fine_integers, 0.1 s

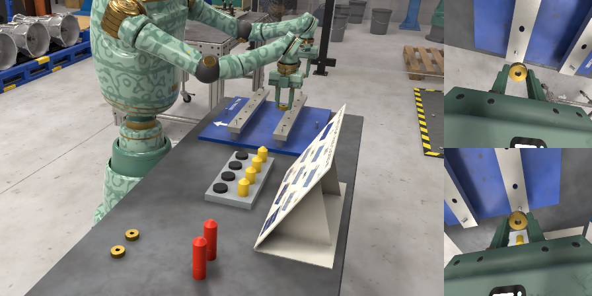R 583 -43 166, 0 0 -100, 100 0 0, 33. L 584 366 167, 0 1 -100, -100 0 0, 33. Base. Camera 813 -1509 713, -26 86 -44, 95 31 3
58315,-4320,16648,22149,22246,34,3308,58382,36584,16689,-22220,22157,58,3307,0,0,0

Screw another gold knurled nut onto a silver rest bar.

58339,-4323,16652,22151,22249,39,2303,58410,36588,16701,-22220,22156,62,0,-2,13,1
